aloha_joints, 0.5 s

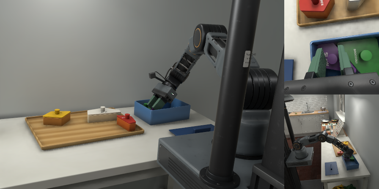R joints 14 65 65 -139 -74 -132, 605 -9 70, -10 67 -73, 99 15 0, 28. Torso joints 531. Base. Camera -546 606 493, 87 -42 -28, -42 -91 7
[0.236, 1.136, 1.129, -2.429, -1.298, -2.305, 0.30, 0.531, 0.000, 0.000, 0.000]

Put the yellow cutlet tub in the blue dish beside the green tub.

[0.226, 1.049, 1.173, -2.427, -1.322, -2.263, 0.30, 0.531, 0.000, 0.000, 0.000]
